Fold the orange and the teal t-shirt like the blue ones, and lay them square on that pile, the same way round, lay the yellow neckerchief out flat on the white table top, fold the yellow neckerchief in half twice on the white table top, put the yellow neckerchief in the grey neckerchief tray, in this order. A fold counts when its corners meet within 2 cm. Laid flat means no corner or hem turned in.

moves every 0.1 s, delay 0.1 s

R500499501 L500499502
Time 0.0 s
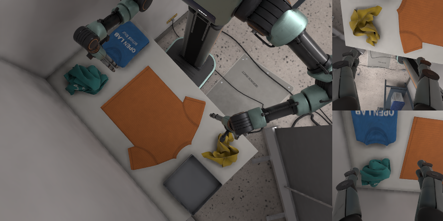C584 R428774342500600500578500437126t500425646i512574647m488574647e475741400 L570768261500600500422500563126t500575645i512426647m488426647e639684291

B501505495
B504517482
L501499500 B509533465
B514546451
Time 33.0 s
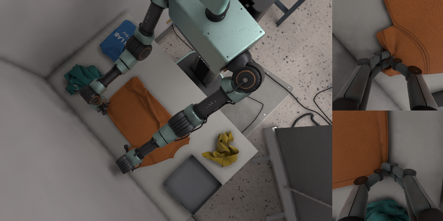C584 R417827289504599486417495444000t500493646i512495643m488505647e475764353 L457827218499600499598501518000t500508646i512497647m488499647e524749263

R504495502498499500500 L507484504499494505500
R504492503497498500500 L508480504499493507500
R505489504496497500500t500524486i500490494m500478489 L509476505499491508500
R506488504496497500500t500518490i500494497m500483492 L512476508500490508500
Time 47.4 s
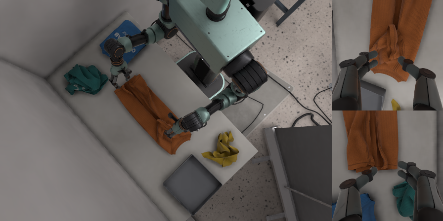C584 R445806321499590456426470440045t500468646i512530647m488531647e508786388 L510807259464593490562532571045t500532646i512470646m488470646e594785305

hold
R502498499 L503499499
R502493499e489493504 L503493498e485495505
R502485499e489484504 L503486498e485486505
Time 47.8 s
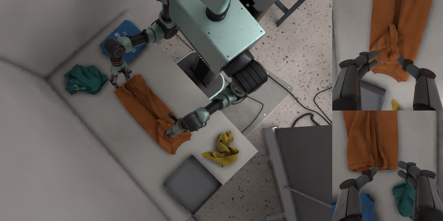C584 R445806321499590456426470440045t500468646i512530647m488531647e508786388 L510807259464593490562532571045t500532646i512470646m488470646e594785306

R503478499e489478504 L502478498e485480504
R503473499e487477503 L503474499e483480504
R503474499e487478503 L503474498e483481503
R502476499e487478504 L503477498e484481504
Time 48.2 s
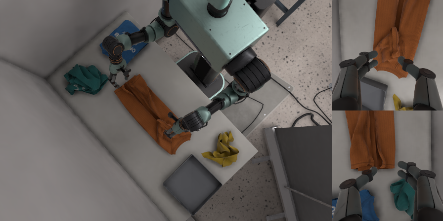C584 R445798321499590456426470440045t500468646i512530647m488531647e508778387 L510798259464593490562532571045t500532646i512470646m488470646e594778305

R502479499e488479505 L503480498e484481505
R502480499e488479505 L503481498e484481506
R502481499e488479505 L503481498e485480506
R503480499e488479505 L503480498e484480506
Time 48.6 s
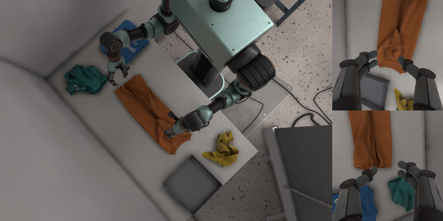C584 R445788321499590456426470440045t500468646i512530647m488531647e507770387 L510789259464593490562532571045t500532646i512470646m488470646e594769305

R503479499e488479505 L503480499e484480506
R503480499e488479505 L503481498e484481506
R502485499e489480506 L503486498e486481508
R502492499e489485507 L503492498e486486508
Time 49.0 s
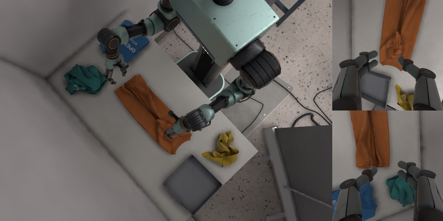C584 R445779321499590456426470440045t500468646i512530647m488531647e508761387 L510780259464593490562532571045t500532646i512470646m488470646e594760305

hold
hold
hold
hold
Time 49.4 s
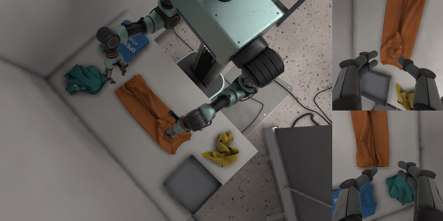C584 R445778321499590456426470440045t500468646i512530647m488531647e508757388 L510778259464593490562532571045t500532646i512470646m488470646e595756305

hold
B501498504
B501493514
B503487527
B504480539
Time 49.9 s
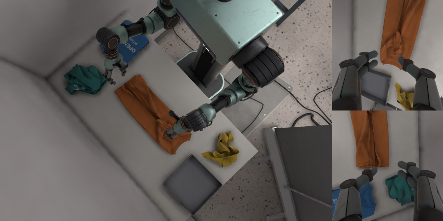C584 R445777319500590456427470439045t500468646i512530647m488531647e507757387 L511778259464593490561532572045t500532646i512470646m488470646e595756307

B506474551
B507469561
B508465570
B509463575
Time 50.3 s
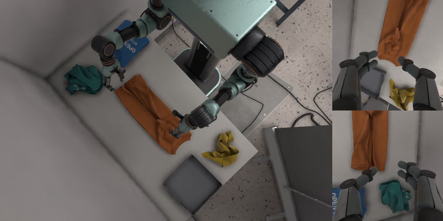C584 R444778311506590456436470429045t500468646i512530647m488531647e495757387 L518778260465593485551532580045t500532646i512470646m488470646e593756319

L497500499 B510462579
B510461580
B510460581
B510461579
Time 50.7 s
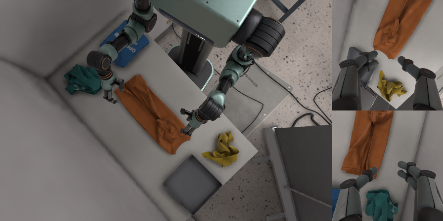C584 R445778296515590459453470417045t500468646i512530647m488531647e475757382 L528778263469592478532532589045t500532646i512470646m488470646e584757337

R503498502 L502499501500500500500 B509464572
B508468566
B506473556
L502500501 B505478546
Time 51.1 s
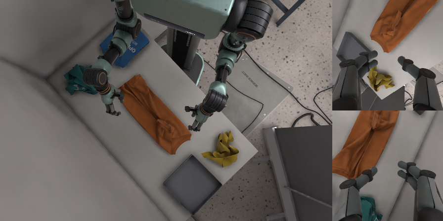C584 R448778283524590463471470409045t500468646i512530647m488531647e460757373 L536779267475593472512532594045t500532646i512470646m488470646e576757352

B503483533
B502490519
hold
L502499501
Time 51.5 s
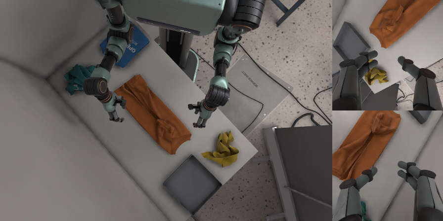C584 R450778277527590465481470407045t500468646i512530647m488531647e453757368 L540779270478593469503532595045t500532646i512470646m488470646e571757359

hold
hold
hold
hold
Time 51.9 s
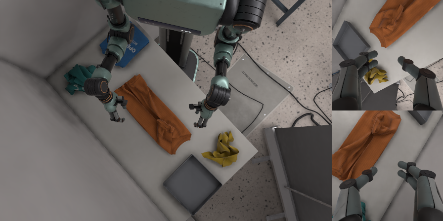C584 R451778277527590465481470407045t500468646i512530647m488531647e453757368 L541779270478593469502532595045t500532646i512470646m488470646e571757359

R498500504500501500500t500501500 L498500499500501499500t500506500i500493500m500494500
R498502508501502500500 L497501496501503499500t500514500i500485500m500485500
R497505515502505500500 L494503491502506498500t500522500i500477500m500477500
R495507521503507499500 L491506486502508498500t500523500i500477500m500477500
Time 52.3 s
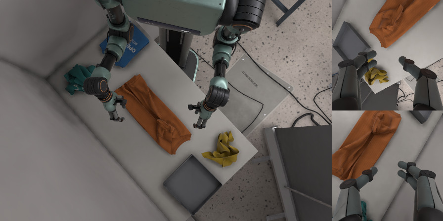C584 R450778278527590465480470407045t500469646i512530647m488531647e453757369 L540779270478593470505531595054t500537646i512465646m488465646e570757357

R492511529504509499500 L487510481503511496500
R490514533504511499500 L485513478504514495500
R490517534505513499500 L484514478504515495500
R491517532505513498500 L486515479504515495500
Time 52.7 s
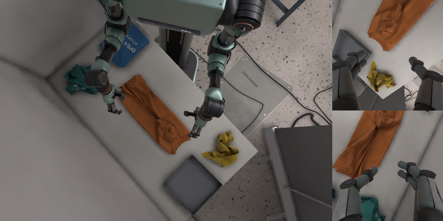C584 R447783289523591467468475409045t500469646i512530647m488531647e449757381 L535783262479595478521526594098t500558646i512443647m488443646e563757347

R492518530505513499500 L486516479504515495500m500499500
R493519528505512499500 L487517480504515495500
R495520526505512499500 L488518482504515495500
R495521524505513499500 L489519484504515495500
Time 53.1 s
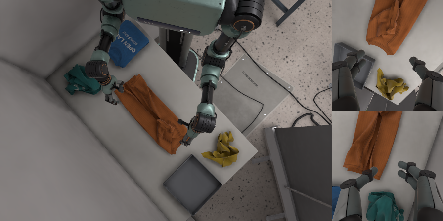C584 R444790301519593470451482414045t500469646i512530647m488531647e445755395 L529790253482598488542518589100t500559646i512442647m488442646e556756335

R496521521505513499500 L489520485504515495500
R498521518505513499500 L490520487503515495500
R499522516505513499500 L490521488503516495500
R501524514505512499500 L491522490504515495500
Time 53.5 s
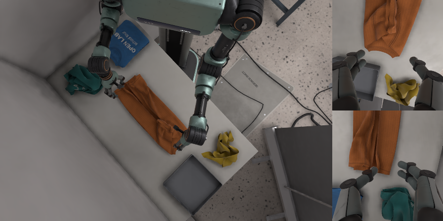C584 R442799309516595473436489424045t500469646i512530647m488531647e445752403 L525799247488599498561509579100t500559646i512442647m488442646e551752325

R502529513504509499500 L491527491503511496500
R503533511503506499500 L491532491501507497500
R503531509 L492532494500503499500
R503527506 L495527496
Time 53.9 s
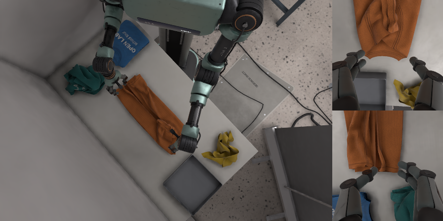C584 R442812314514596477426495433044t500469646i512530647m488531647e448752406 L521811243494600504574502567100t500559646i512442647m488442646e547749317

R502519504 L498519498
R501512502 L499512499
R501505502
L500501500
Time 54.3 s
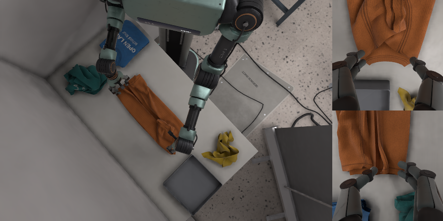C584 R443821316514596477426495433044t500469646i512530647m488531647e450751406 L519820241494600504574501567100t500559646i512442647m488442646e547747313

hold
L501499501
hold
hold
R500499500 L500498502
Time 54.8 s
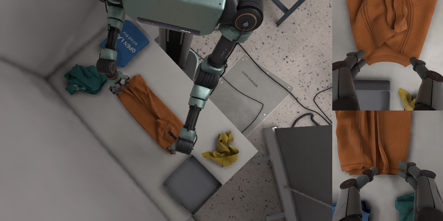C584 R443821316514596477426495433044t500469646i512530647m488531647e451751406 L519820241494600504574502567100t500559646i512442647m488442646e547747313

R499498500 L499497502
hold
hold
hold
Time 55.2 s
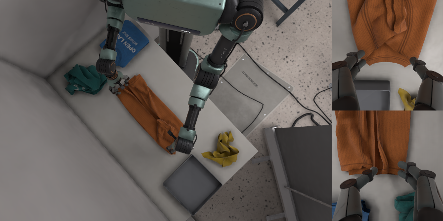C584 R442821316514596477426495433044t500469646i512530647m488531647e450751406 L519820242494600504574502567100t500559646i512442647m488442646e547747314

R502499502t500495500i500505500m500504500
R503499503t500487500i500513500m500513500
R505499504t500479500i500521500m500521500 L500499501
R506499504t500481500i500519500m500519500 L500500501
R507500504
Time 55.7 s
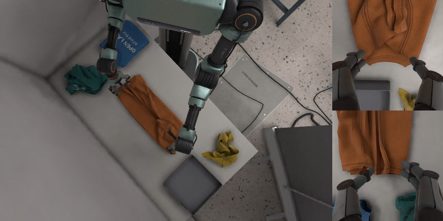C584 R443821317514596477426495433065t500458646i512541647m488540647e451751407 L518820242494600504574502567100t500559646i512442647m488442646e547747314

R507500504 L500501501
R507501504501500499500 L500501502
R507501504 L499502502
R505502504 L499503502
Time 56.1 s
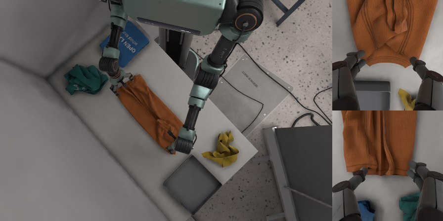C584 R446821318514596478426495433089t500446646i512553647m488552647e455751408 L518820242494600504574502567100t500559646i512442647m488442646e546747314

R504503504 L498504502
R503504502 L499505503
R501505501 L498505503
R500506500 L499505503
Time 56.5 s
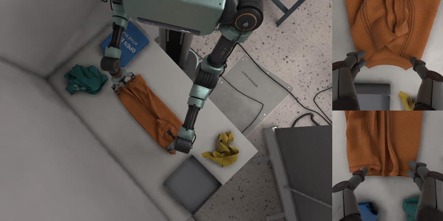C584 R448822319515597478426496433089t500446646i512553647m488552647e457751408 L518822242494600504574502567100t500559646i512442647m488442646e546747314

R500506500 L498505503
R501505501 L499504502
R501504501 L499502502
L500500501
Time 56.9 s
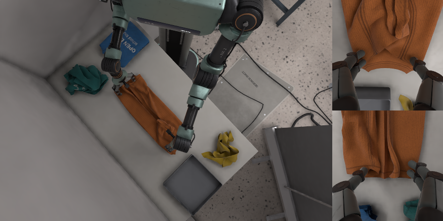C584 R448825319515596478426496433089t500446646i512553647m488552647e457751408 L517825243494600504574502567100t500559646i512442647m488442646e546747314

hold
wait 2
L501500501
R500500501 L501501501
hold
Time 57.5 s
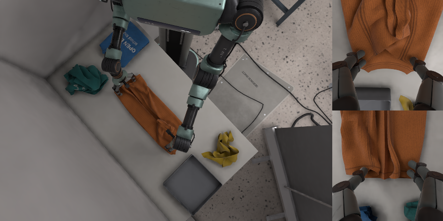C584 R448826319515596478426496433089t500446646i512553647m488552647e457751407 L517825243494600504574502567100t500559646i512442647m488442646e546747314

R500501500 L500501501
hold
R501501500 L500501501
R501500501
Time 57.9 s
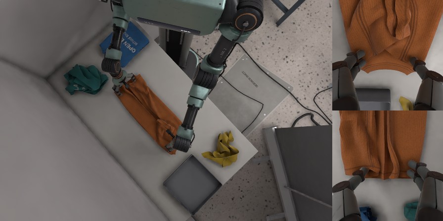C584 R448826319515596478426496433090t500446646i512553647m488552647e457751407 L517826243494600504574502567100t500559646i512442647m488442646e546747314

L500501501
hold
L500501501
hold
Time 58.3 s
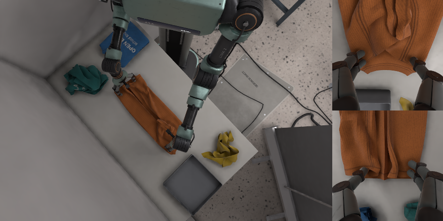C584 R448826319515596478426496433090t500446646i512553647m488553647e457751407 L517827243494600504574502567100t500559646i512442647m488442646e546747313

hold
L501499501
hold
R500500500t500496500i500504500m500504500 Lt500503500i500496500m500496500
Rt500486499i500512500m500512500 L500500501t500512500i500488500m500488500
R499500499t500479498i500515500m500517500 Lt500516499i500485500m500485500
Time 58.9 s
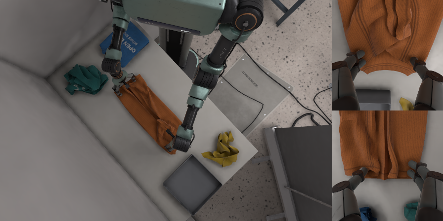C584 R448826319515596478426496433093t500445646i512555647m488554647e457751407 L517827243494600504574502567103t500561646i512441647m488441647e546747313

R498500498t500481498i500514500m500519499 L500500501t500515499i500488500m500488500
R497500498 L501500501t500510498i500494500m500494500
R497500498t500495499m500503500 Lt500504499
R498500498t500499500m500498500 L501500501t500499500
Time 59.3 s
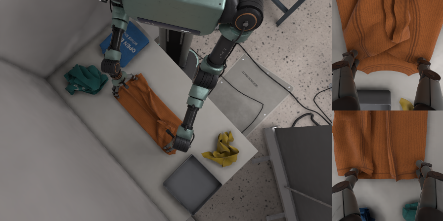C584 R447827318515596478426496433126t500424644i512570647m488574646e456751406 L516827243494600504574502567126t500577645i512426647m488426646e546747313

R498500498t500501501 Lt500497501
R498500498t500503501m500498500 L500501501
R498500498
R498500498t500504501 L500500500500500500500t500497501
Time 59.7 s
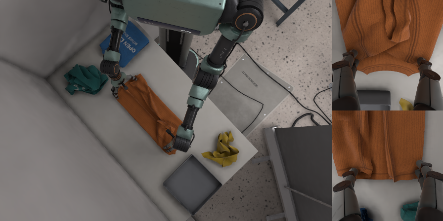C584 R446827317515596478426496433126t500424644i512571647m488571647e454752405 L517827243494600504574502567126t500576645i512426647m488426646e546746313

R497500498t500504502
R497500498 L500500501500500500500t500497502
Rt500504502 Lt500497502
hold
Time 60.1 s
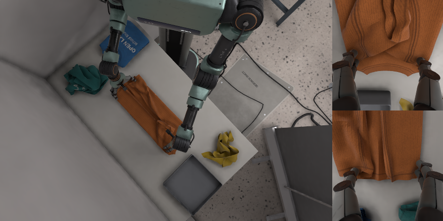C584 R445827316515596479426497433126t500426645i512571647m488571647e453752404 L517827243495600504574501567126t500575645i512426647m488426646e546746313

Rt500504502 Lt500497501
Rt500504501
Rt500504501
Rt500504501 L500500500
Lt500498500
Rt500503501 Lt500499500
hold
R500500500
R500497500
R500494500 Lt500498501
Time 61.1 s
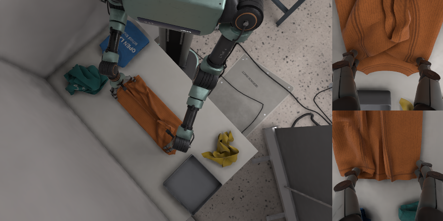C584 R445827316515596479426497433126t500428646i512571647m488571647e453752404 L517827243495600504574501567126t500574645i512426647m488426646e545746312

R502491501
R505489502t500499500
R507492502 Lm500501501
R508497502t500498499 Lt500497502
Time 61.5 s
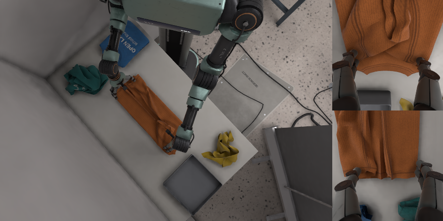C584 R446823316515596478426496433124t500430646i512571647m488571647e454752405 L516827243495600504574501567126t500574646i512426647m488426646e545746312

R507503502
R506507502
R504509501 Lm500501500
R501507501
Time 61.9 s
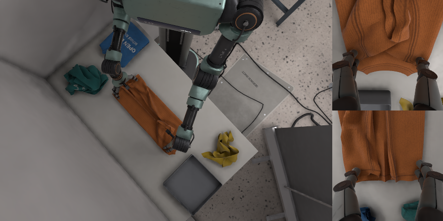C584 R448825317515596478426496433125t500428645i512571647m488571647e457752405 L517827243495600504574501567126t500574647i512426647m488426647e545746312

R500503500 Lt500498500
Lt500499500
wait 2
R500500501 Lt500499500
R500501501 Lt500500499
hold
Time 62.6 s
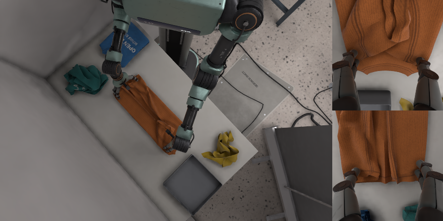C584 R448827317515596478426496433126t500428645i512571647m488571647e457752405 L516827243495600504574501567126t500574646i512426647m488426647e545746312

hold
R501500501500500500500t500500501 Lt500500501
Lt500499501
L501501501
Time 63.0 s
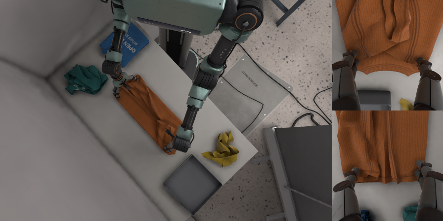C584 R448827317515596479426497433126t500427646i512571647m488571647e457752405 L516827243495600504574501567126t500575645i512426647m488426647e545746313

Rt500501500 Lt500498501
R500501500 Lt500498501
Lm500500499
Lt500498501
Lt500498501
R500500500 L501500501
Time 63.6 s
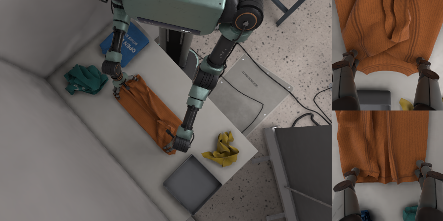C584 R448827317516596479426497433126t500427645i512571647m488571647e457752404 L517827243495600504574501567126t500574646i512426647m488426646e545746312

R499500499501499501500t500502501 L502500502500499500500m500500501
R497500496502497501500 L505501504500497500500
R494500493502495502500 L508501507500494500500
R492500491502493502500 L511501509500493501500
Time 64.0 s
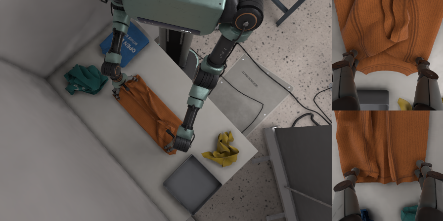C584 R447827316516597481428498431126t500427645i512571647m488571647e456753403 L518827244495600504572500569126t500573646i512426647m488425646e546746313

R492500491502493503500 L511501509500493501500
R492500490502492503500t500503501 L512501510500492500500t500500499m500502501
R493500489502492503500 L511501510499492500500
R493500489502493503500 L511501510499492500500t500501499
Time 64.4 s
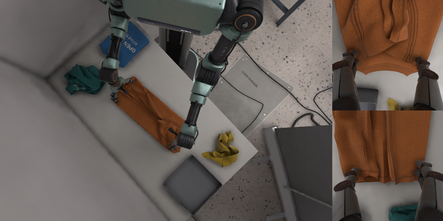C584 R444827312514598486436498423126t500427645i512571647m488571647e454755397 L522827247494600504565500576126t500573646i512426647m488425646e548749318

R493500489501493503500 L510501511500492500500
R494500489501493502500 L510501511500492500500
R494500489501493502500 L509501511500493500500t500500501
R495500488501493503500t500503501 L509501512500493500500t500499501m500502500
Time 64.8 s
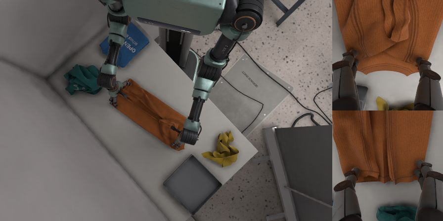C584 R441827307513599490444499417126t500427646i512571647m488571647e452756390 L526827251494600503556501583126t500574645i512426647m488425647e551752323

R495500488501493503500 L509501512500493500500
R496500490500493502500 L508502510500493500500
R497500493500495501500 L506501507500495501500
L503501505
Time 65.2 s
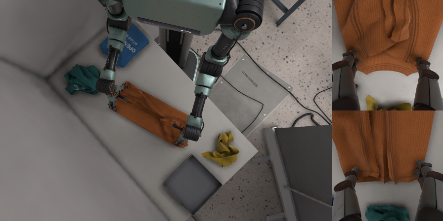C584 R439827302511599493452499412126t500428646i512571647m488571647e451757384 L528827255494600502548501588126t500574646i512426647m488426646e553754328

L502501503500499500500
R500500500t500503500
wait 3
Rt500501501
R500500500500499501500 L501501503m500500501
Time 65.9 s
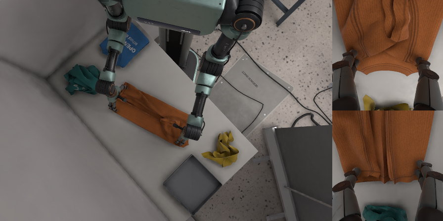C584 R439827302511599493453499412124t500429645i512571647m488571647e451757382 L529827255494600503547501588126t500574646i512426647m488426646e554754329

R500501498500498501500t500500501 L502501504500498500500
R498501494500496501500 L505501508500496501500
R497500490500494502500 L507501512500493501500
R496500487500492502500 L508501515500491501500m500502501
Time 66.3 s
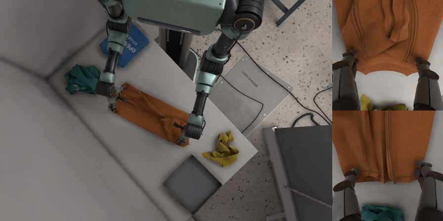C584 R438827300510599494456499410126t500427645i512571647m488571647e451757381 L530827257493600503544501590126t500573646i512426647m488425647e554755330

R496500486500491502500 L508502515500491501500t500501500
R496500485500491502500t500503501 L508501516500491502500
R497500485500491502500 L508501516500491502500m500502500
R498500485500491502500t500504501 L507502517500491502500
